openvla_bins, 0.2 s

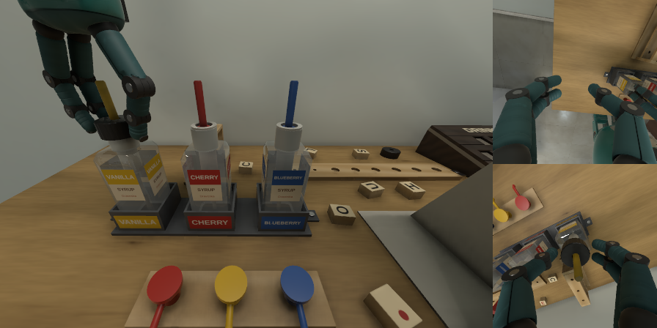R -158 -51 199, -5 86 52, -92 -24 30, 51, tips 0 -35 146, 12 33 146, -12 34 147. L -368 -159 196, 0 87 50, 100 -4 7, 40, tips 0 29 145, 12 -28 147, -12 -28 146. Base. Head 0 30. Camera 217, 0 -87 -50

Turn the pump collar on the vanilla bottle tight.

128 127 128 128 58 88 104 128 128 128 128 128 128 128 128 128 128 128 128 128 128 128 82 128 128 128 128 128 128 128 128 128 128 128 128 128 128
